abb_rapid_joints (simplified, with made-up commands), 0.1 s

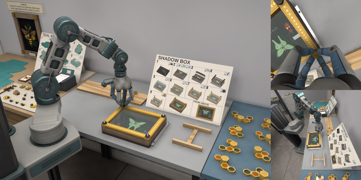R joints -55 76 23 111 0 46 -50, 496 1 80, 0 0 -100, 88 48 0, 18, tips 0 -19 157, 19 0 156, 0 18 157, -18 0 157. Torso joints 575. Base. Camera -345 -940 846, 62 62 -48, 69 -72 -4
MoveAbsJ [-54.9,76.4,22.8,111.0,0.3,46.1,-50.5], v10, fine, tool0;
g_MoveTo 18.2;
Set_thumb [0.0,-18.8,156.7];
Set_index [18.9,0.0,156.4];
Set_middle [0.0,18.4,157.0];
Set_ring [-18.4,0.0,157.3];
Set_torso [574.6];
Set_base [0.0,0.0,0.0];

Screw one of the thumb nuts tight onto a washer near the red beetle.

MoveAbsJ [-55.2,76.6,22.7,111.0,0.3,46.4,-23.0], v20, fine, tool0;
g_MoveTo 3.6;
Set_thumb [0.0,-4.7,149.6];
Set_index [-0.8,0.0,145.4];
Set_middle [0.0,-3.3,144.7];
Set_ring [4.9,0.0,144.0];
